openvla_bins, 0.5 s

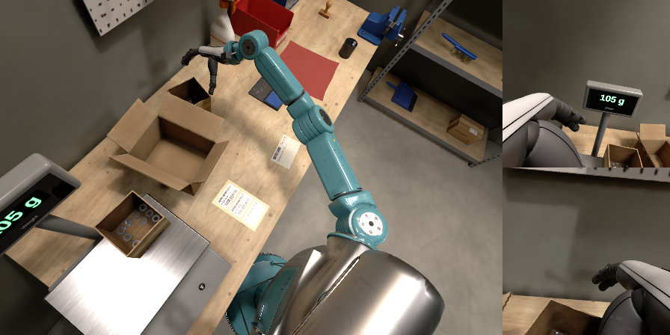R -177 -291 769, -56 63 54, -64 -74 21, 96, tips 15 -26 115, 21 119 116, 4 120 117. L -180 240 225, 10 -41 91, 98 22 -1, 96, tips 15 12 123, 21 -106 124, 4 -106 125. Camera 1678, 15 -38 -91

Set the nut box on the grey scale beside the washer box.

126 128 136 129 130 128 255 128 128 128 128 128 128 128 127 128 128 128 128 128 128 128 255 128 128 128 128 128 128 128 128 128
